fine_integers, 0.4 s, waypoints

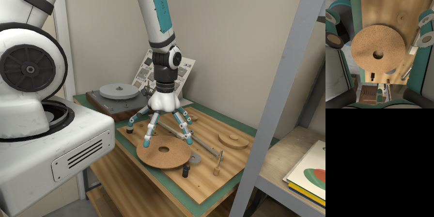R 416 -88 93, -1 -4 -100, 38 -92 3, 158, tips 0 -114 129, 109 -35 131, 68 93 131, -67 92 132, -109 -36 131. Base. Camera -91 -349 436, 81 43 -41, 50 -86 8
41554,-8779,9289,30446,6055,-229,15810,0,-11413,12943,10862,-3537,13141,6770,9283,13098,-6671,9191,13163,-10883,-3551,13125,0,0,0

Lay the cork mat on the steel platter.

40592,-10488,5383,30360,6452,-236,15810,0,-11405,12949,10896,-3539,13116,6778,9225,13116,-6779,9230,13119,-10867,-3552,13143,1,-2,0
